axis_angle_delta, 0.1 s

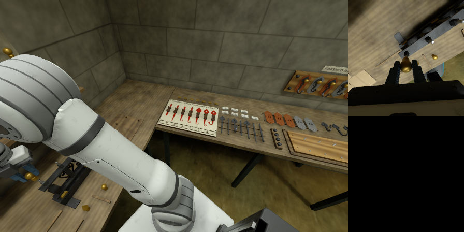R 512 290 267, 1 -1 -100, -8 -100 1, 25. Base. Camera -21 89 774, 48 -53 -70, -74 -67 0

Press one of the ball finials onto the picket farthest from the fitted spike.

position: -0.4 -0.2 -0.8; rotation: 0.67 -0.74 0.00 0.5; gripper: 0.0
base: 0.0 0.0 0.0
